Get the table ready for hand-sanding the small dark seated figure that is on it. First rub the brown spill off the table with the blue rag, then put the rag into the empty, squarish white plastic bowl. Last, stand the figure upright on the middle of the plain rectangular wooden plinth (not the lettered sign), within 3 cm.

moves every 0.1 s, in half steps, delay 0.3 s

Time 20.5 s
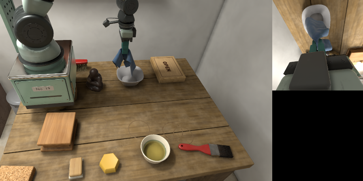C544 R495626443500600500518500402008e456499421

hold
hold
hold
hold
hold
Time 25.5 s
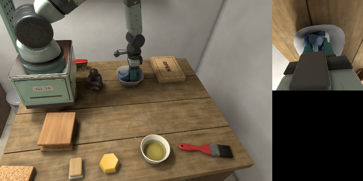C544 R507667446500600500518500402040e485530435

hold
hold
hold
hold
hold
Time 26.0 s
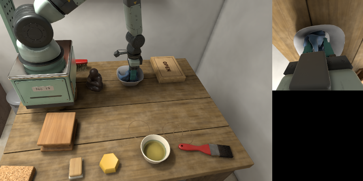C544 R507667446500600500518500402040e485530435

hold
hold
hold
hold
hold
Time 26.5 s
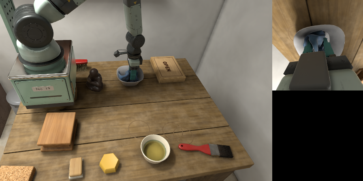C544 R507667446500600500518500402040e485530435

hold
hold
hold
hold
hold
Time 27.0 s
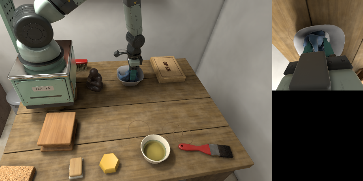C544 R507667446500600500518500402040e485530435

hold
hold
hold
hold
hold
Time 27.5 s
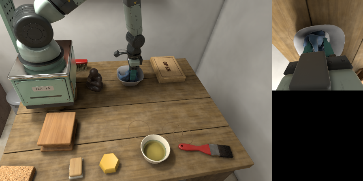C544 R507667446500600500518500402040e485530435

hold
hold
hold
hold
hold
